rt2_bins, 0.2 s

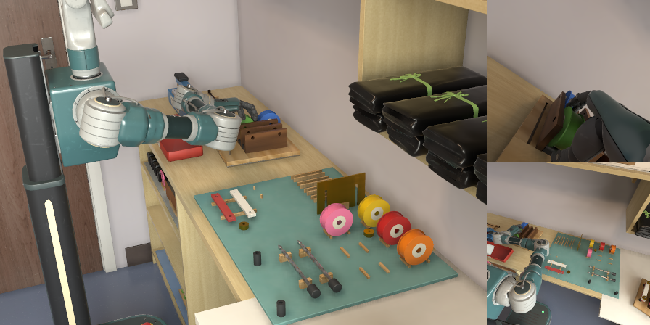R 542 248 72, 47 -1 -88, 88 -6 47, 79, tips 15 0 124, 24 94 126, 6 94 125, -10 41 56, -22 42 51. Base. Camera -57 -1569 833, 28 86 -43, 94 -33 -4

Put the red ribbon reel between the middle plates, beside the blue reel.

0 122 128 138 128 128 128 41 128 127 128 128 128 128 128 128 128 128 127 133 128 127 130 128 128 128
